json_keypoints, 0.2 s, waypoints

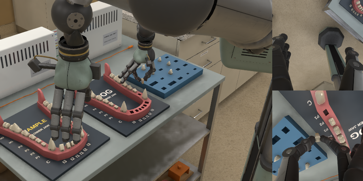R 379 -397 94, 1 0 -100, 90 44 1, 9, tips 0 -14 145, 23 95 135, 0 12 147, -23 94 136. L 425 317 403, 0 0 -100, 0 -100 0, 126, tips 0 76 145, 23 -74 147, 0 -74 147, -23 -74 147. Base. Camera 203 929 882, 13 -83 -54, -98 -18 5
{"right": {"points": [377.8, -396.7, 214.5, 365.8, -403.3, 94.4, 391.4, -390.6, 94.6], "thumb": [0.0, -13.8, 144.8], "index": [23.0, 95.5, 134.6], "middle": [0.0, 12.5, 147.0], "ring": [-23.0, 93.9, 136.5]}, "left": {"points": [425.1, 316.9, 522.6, 424.9, 243.9, 402.6, 424.8, 390.0, 402.6], "thumb": [0.0, 75.7, 144.9], "index": [23.0, -74.0, 146.6], "middle": [0.0, -74.0, 146.6], "ring": [-23.0, -74.0, 146.6]}, "base": [0.0, 0.0, 0.000]}

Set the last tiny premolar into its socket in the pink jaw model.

{"right": {"points": [376.7, -382.1, 214.7, 370.1, -387.3, 94.6, 386.5, -375.8, 94.8], "thumb": [0.0, -11.8, 144.1], "index": [23.0, 95.1, 134.8], "middle": [0.0, 9.0, 145.4], "ring": [-23.0, 98.2, 132.2]}, "left": {"points": [425.0, 316.8, 522.6, 425.0, 243.8, 402.6, 424.8, 389.9, 402.6]}, "base": [0.0, -0.1, 0.000]}
